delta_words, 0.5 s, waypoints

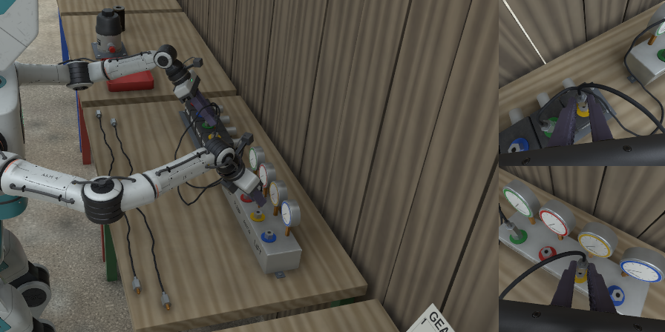R 110 1005 1359, 44 80 41, 67 0 -74, 20. L -33 1006 1778, 61 79 -6, -11 0 -99, 20. Base. Camera 1144, 5 55 83, 100 -9 0

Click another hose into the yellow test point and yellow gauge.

R left 1 down 14 near 1 tipaway 0 close 20 L left 1 down 13 tipaway 0 close 20 B500500500
